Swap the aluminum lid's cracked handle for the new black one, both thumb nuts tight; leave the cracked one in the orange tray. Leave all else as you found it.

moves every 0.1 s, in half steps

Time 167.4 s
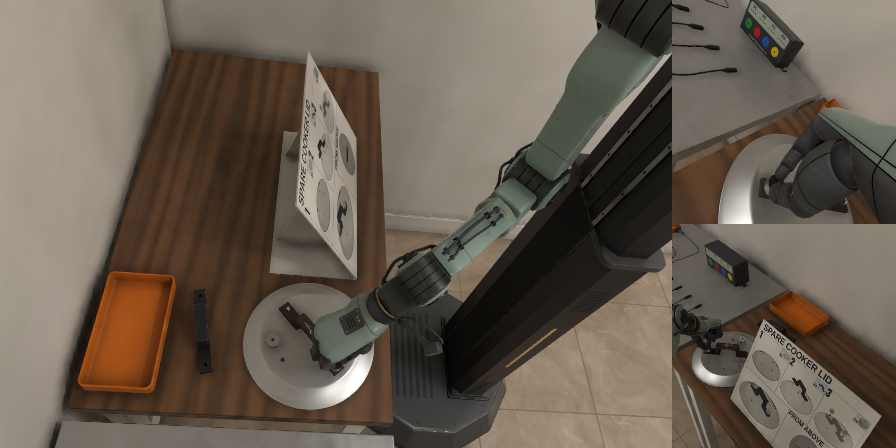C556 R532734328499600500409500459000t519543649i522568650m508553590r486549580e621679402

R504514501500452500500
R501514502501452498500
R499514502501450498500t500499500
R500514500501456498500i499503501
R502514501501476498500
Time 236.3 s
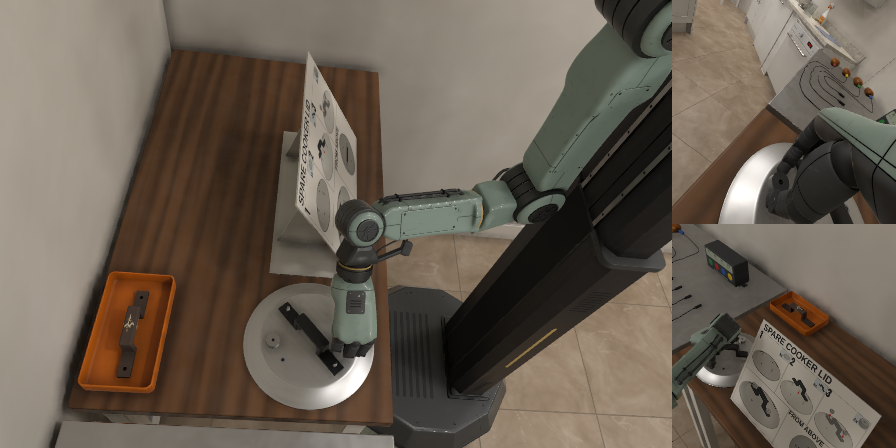C556 R541739341500600500503500400012t520533649i521576651m508552590r486549580e618680395

R500496500t502517495i503483495
R500480500m500500496r500500496
R497464497t502518495i502483494m500500496r500500497
R485460477m500500496r500500497
R472466457m500500496r500501497
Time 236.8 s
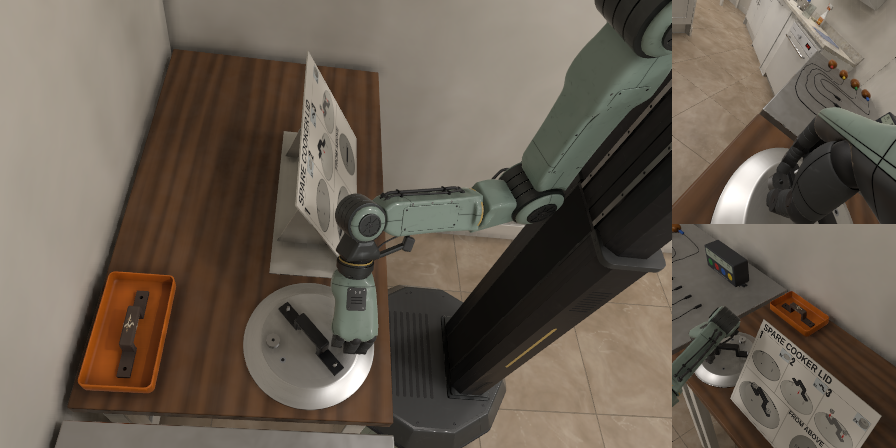C556 R541734340500600500503500400009t520535648i521574650m508553584r486549574e616680394

R466480451i503483495m500500496r500501497
R467494454
R478506467m500500497r500501497
R488512482m500501497r500501497
R496510493
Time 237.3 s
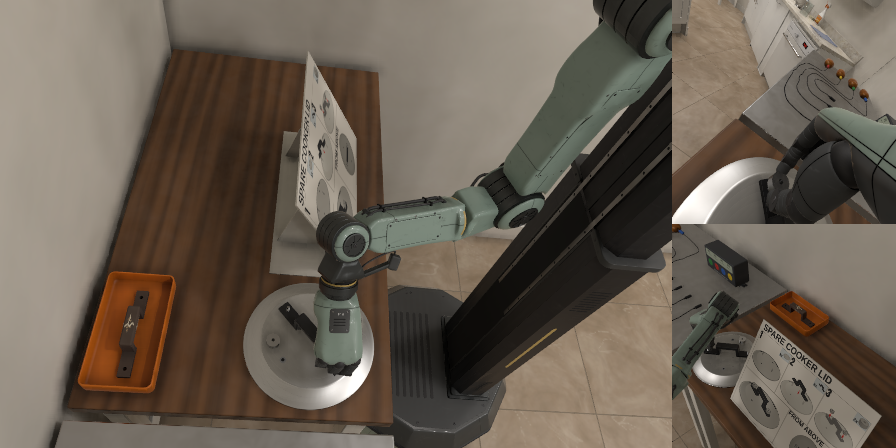C556 R533732328500600500503500400010t519535648i522574651m508553578r486550569e606680391

Rm500501498r500501498
R500500500
hold
hold
R500504500
